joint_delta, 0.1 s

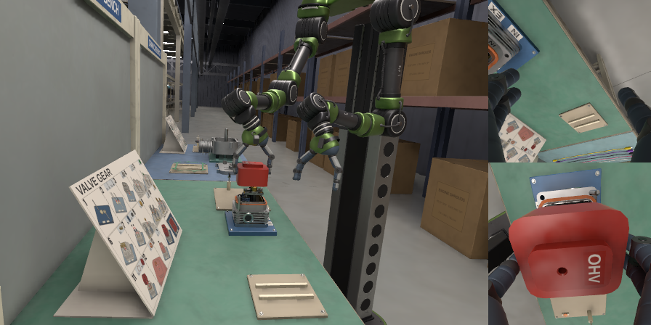R joints -30 35 54 32 -113 57, 523 96 201, 0 -1 -100, 94 -35 0, 97, tips 0 -56 145, 12 58 147, -12 58 147. L joints -3 -12 115 -38 -110 -65, 396 277 200, 21 4 -98, -49 87 -7, 111, tips 0 65 146, 12 -63 147, -12 -63 147. Torso joints 838. Base. Camera 1057 1037 437, -46 -87 -19, -89 46 6

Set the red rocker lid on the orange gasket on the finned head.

R499508470499516484485t500524500i500478501m500480501 Lt500500500i500500500m500500500 B500500500
